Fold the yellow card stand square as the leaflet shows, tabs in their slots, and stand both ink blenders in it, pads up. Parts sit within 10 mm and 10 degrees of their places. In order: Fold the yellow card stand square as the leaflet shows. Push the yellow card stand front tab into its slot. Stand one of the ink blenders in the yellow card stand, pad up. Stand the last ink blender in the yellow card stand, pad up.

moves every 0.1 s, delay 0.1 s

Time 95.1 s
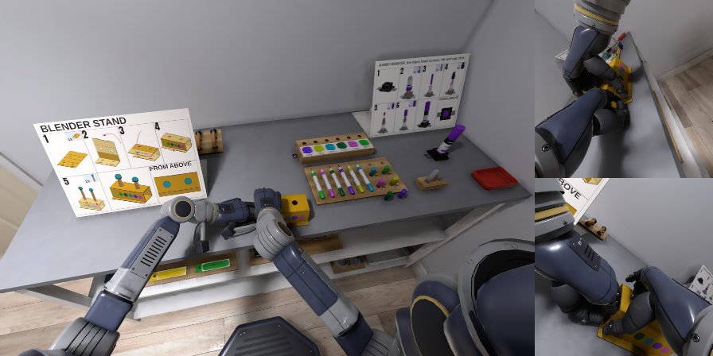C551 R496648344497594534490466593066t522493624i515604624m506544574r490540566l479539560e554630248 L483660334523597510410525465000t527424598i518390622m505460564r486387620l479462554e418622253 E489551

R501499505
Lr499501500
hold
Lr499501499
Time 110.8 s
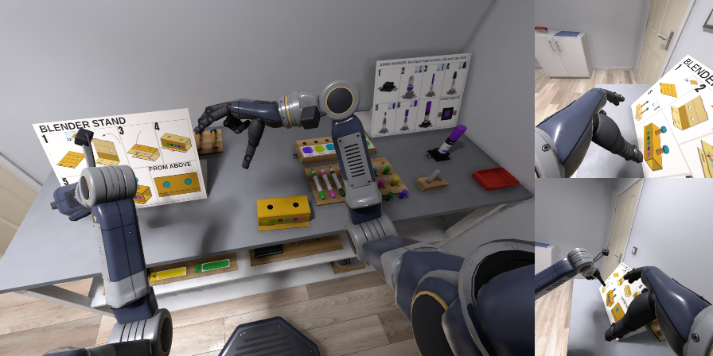C551 R479575336440576478423451540096t515488623i523605624m507606625r490540566l479539560e558612302 L392611332475577559592500538096t516512623i524394624m506394625r490460566l479461560e442627257 E490551

E595492
E617490
E623489
E613490
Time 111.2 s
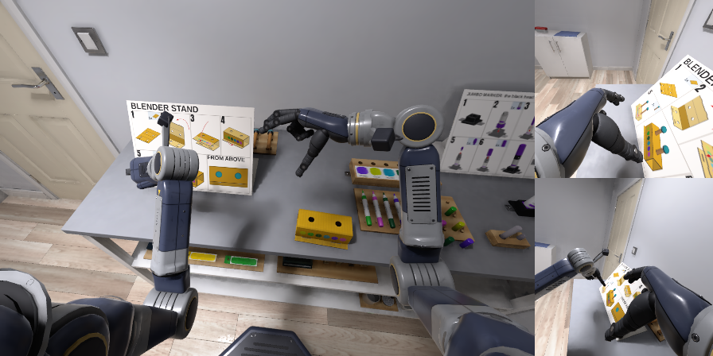C549 R516576337435576500441450564096t515488623i523605624m507606625r490540566l479539560e579612278 L433611363497577564600500504096t516512623i524394624m506394625r490460566l479461560e454627275 E510549

E587492
E552495
hold
hold
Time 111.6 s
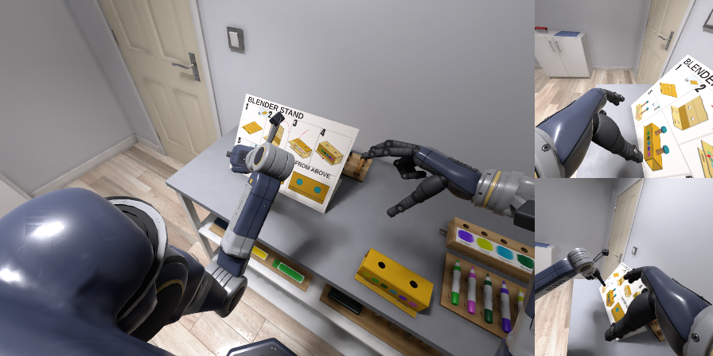C547 R558577321441576526472451582096t515488623i523605624m507606625r490540566l479539560e591613241 L493612378524577559593500463096t516512623i524394624m506394625r490460566l479461560e476628290 E534547

hold
hold
hold
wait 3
B502493497
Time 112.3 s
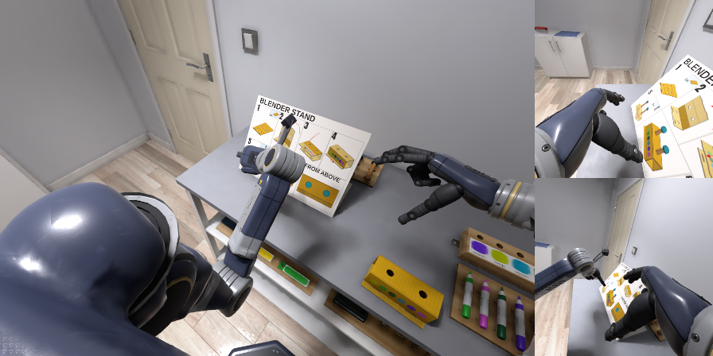C547 R560577319442576528475450583096t515488623i523605624m507606625r490540566l479539560e591613239 L497612378525577559592500460096t516512623i524394624m506394625r490460566l479461560e478628291 E536547

B507482491
B511470485
B514459480
B517450475
